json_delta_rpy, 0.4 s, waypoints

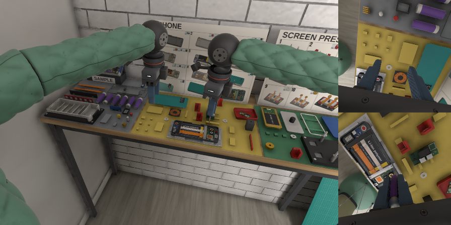R 744 340 85, 0 0 -100, 97 -25 0, 13. L 757 548 97, 0 0 -100, 100 3 0, 51. Camera 190 362 488, 77 17 -62, 24 -97 3

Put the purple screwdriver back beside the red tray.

{"right": {"position": {"x": 31.7, "y": -105.4, "z": 14.3}, "rotation": {"roll": -0.1, "pitch": 0.4, "yaw": 11.4}, "grip": 0.00}, "left": {"position": {"x": 30.5, "y": -61.2, "z": -29.3}}}
